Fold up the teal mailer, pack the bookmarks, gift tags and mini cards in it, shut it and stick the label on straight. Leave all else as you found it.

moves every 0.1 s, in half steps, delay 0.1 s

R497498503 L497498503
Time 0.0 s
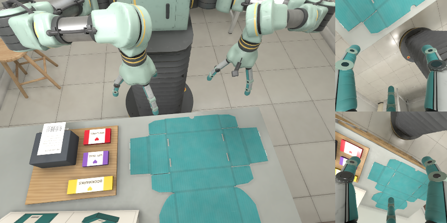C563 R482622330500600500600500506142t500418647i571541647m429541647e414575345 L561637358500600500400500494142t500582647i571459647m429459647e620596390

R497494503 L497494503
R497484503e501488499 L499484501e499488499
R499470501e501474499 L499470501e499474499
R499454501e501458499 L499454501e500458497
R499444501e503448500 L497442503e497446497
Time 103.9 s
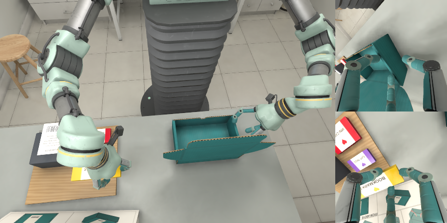C563 R462648277500600499559499420046t500469647i525514646m471516647e427600337 L570655313452588495587548509058t500537646i532481647m468482647e633613376

R591496614e490512510 Li499503500
R593496611e503508503
R599496600e522504491
R609496582
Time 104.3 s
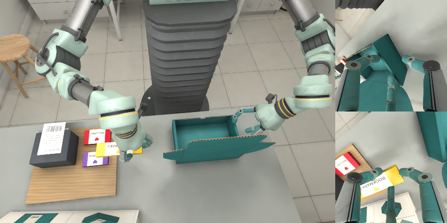C563 R477647296500600499559499420046t500469647i525514646m471516647e424602340 L570655313452588494587548509058t500537646i532482647m468482647e633613376

R624498558
R633498536i488492495e598500459
R639498520e615502462
R639498515500502500500e623502467 Lm497502500
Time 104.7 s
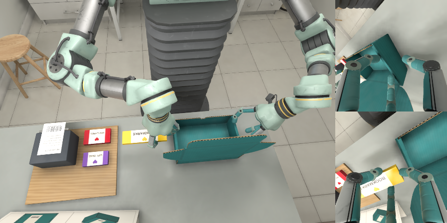C563 R498647305500600500559500419046t500469647i525514646m471516647e434601335 L570655313452588494587548509058t500537646i532481647m468482647e633613376

R639496512e626498473
R639498512e629498481 Li499503499
R641498513e634498488 Lm497502500
R638500513e636500498
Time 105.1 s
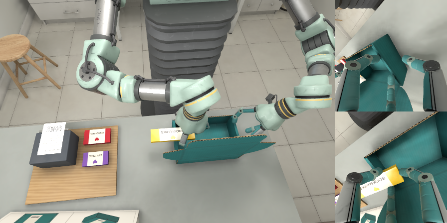C563 R522647306500600500559500419046t500469647i525514646m471516647e455601330 L570655313452588495587548509058t500537646i532481646m468481646e633613376

R628516512e628512512
R609540511
R571578509 Li499504500
R536604506
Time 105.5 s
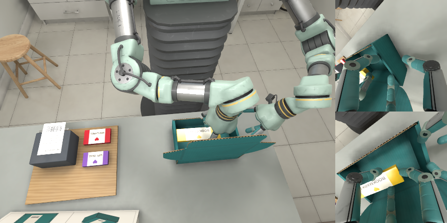C563 R544651308499600500559501419046t500469647i525514646m471516647e477602331 L570655313452588494587548509058t500537646i532481646m468481646e633613376

R509596503t499516494i489492496 Li499504501m497502501
R497568500
R496542502
R496532502t499512496i492494497m513489495
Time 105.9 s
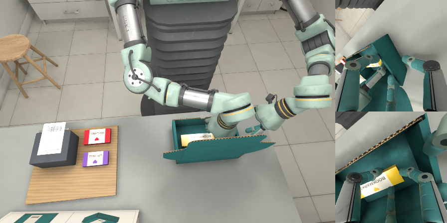C563 R547666308500600500559500419046t500469647i525514646m471516647e483611336 L570655313452588495587548509058t500537646i532481646m468481646e633613376

R497520503t500504499i497498499m505496499 Lm498503501
Rt500499500i501500500m499500500 Li499505500
Rt500498500i502501500m498501500
Rt500497500i503502500m497501500
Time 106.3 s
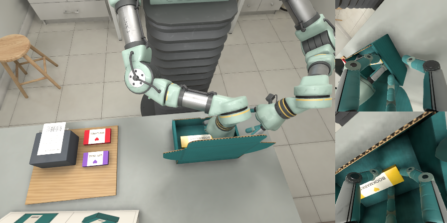C563 R547670308500600500559500419050t500467647i527515646m470517647e483614338 L570655313452588494587548509058t500537646i532481647m468481647e633613376

Rt500496500i503502500m497502500
R497498500t500491499i508505500m493504499
Rt500493499m495503499
Rt500496500m498501500
hold
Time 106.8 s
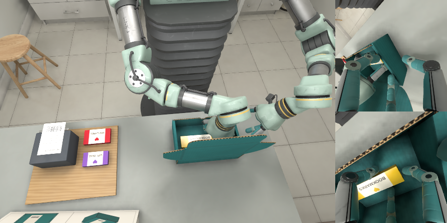C563 R546670308500600500559500419061t500461647i532518646m465520647e483614338 L570655313452588494587548509058t500537646i532481647m468482647e633613376

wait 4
R497498500
R496498502
Lm498502500
R496498502
hold
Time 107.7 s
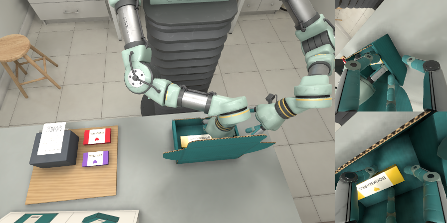C563 R546670308500600500559500419066t500458647i535521646m465520647e482614338 L570655313452588494587548509058t500537646i532481647m468482647e633613376

hold
R499454501t500492499i507504500m493504499
R496412502t500490499i509505500m491505499
R486380498t500492500m492505500
R466382498e467434459
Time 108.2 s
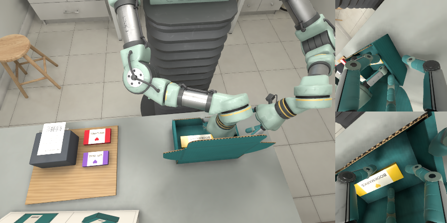C563 R546664308500600500559500419077t500452646i540523647m460523647e482611336 L570655313452588495587548509058t500537646i532481647m468481647e633613376

R433414495e437456468
R401452495
R377482492
R367494491
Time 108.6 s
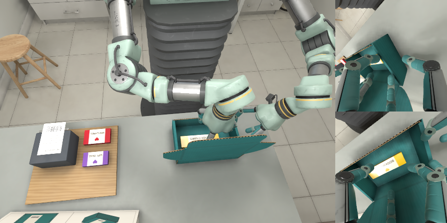C563 R537649307500600499559499419086t500449647i544525646m456526647e471602330 L570655313452588495587548509058t500537646i532481647m468481647e633613376

R367496491e382506510
R368498492501498501500e386506517 L500508503
R368498492e389508525
R367498491e391504530
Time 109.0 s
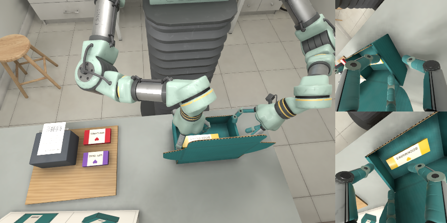C563 R515648306500600499559499419086t500449647i544525646m456526647e451603331 L570655313452588495587548509058t500537646i532482647m468482646e633613376

R365498492
R367500494
R368498498
R369498504e401500550
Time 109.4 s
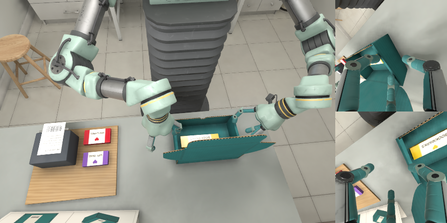C563 R492648304500600500559500420086t500449647i544525646m456526647e431603337 L570655313452588495587548509058t500537646i532482647m468482646e633613376

R367496511e403500557 Lm499502501
R369496515e408498562
R368494516e409490566
R369496518500498500500e416488567
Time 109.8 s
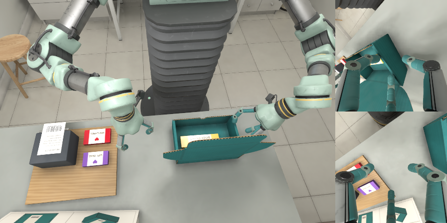C563 R470648306500600500559500420086t500449647i544525646m456526647e414602347 L570655313452588494587548509058t500537646i532482647m468482647e633613376

R369496518e421486571
R376504516e430490569 Li499504500m499502500
R401534512e456510560
R432566508e481532547
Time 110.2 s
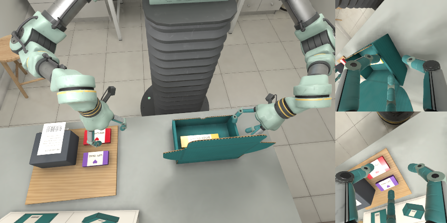C563 R448648309500600500560499420086t500449647i544525646m456526647e400600359 L570655313452588494587548509058t500537646i532482647m468482647e633613376

R465562506e497534530
R486536503e503522514
hold
hold
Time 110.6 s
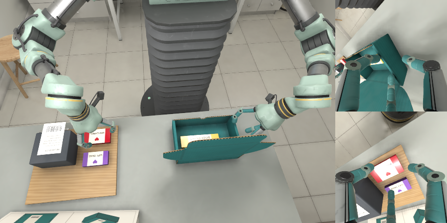C563 R439657310500600500560500420086t500449647i544525646m456526647e397604366 L570655313452588494587548509058t500537646i532482647m468482647e633613376

Li499503500m499501500
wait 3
R504498501
Lm500501501
hold
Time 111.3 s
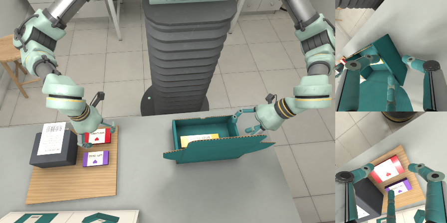C563 R439657310500600500560500420086t500449647i544525646m456526647e397604366 L570655313452588495587548509058t500537646i532482646m468482646e633613376

hold
R503522503500502500500
R503544503500504500500t500504500i496498500m503498500
R503560503t500512500i489494500m510494500
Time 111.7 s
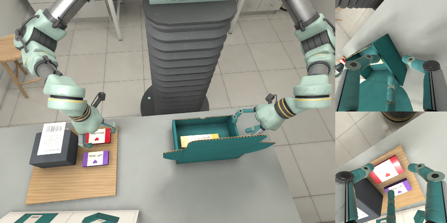C563 R439659310500600500560500420086t500449647i544525646m456526647e397605366 L570655313452588494587548509058t500537646i532482647m468481647e633613376

R500556503t500512500
R501538501t500512500i490494500m510494500
R500518503t500503499i497498499m503498499
Rt500506498i494496498m507495498
